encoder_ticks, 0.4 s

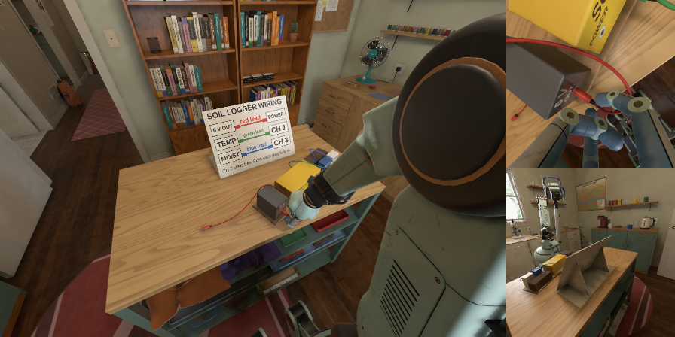R joints 33 -2 141 60 25 86, 322 -134 861, 39 7 -92, -91 -15 -40, 24, tips 0 29 101, 13 8 143, -14 8 143. Torso joints 155. Base. Camera 54 168 1413, 65 -38 -66, -51 -86 0
2419,2029,3647,2726,2333,3026,24,0,29,101,13,8,143,-14,8,143,155,0,0,2048

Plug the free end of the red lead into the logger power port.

2420,2029,3647,2726,2333,3025,29,0,29,102,17,10,146,-17,9,146,155,0,0,2048
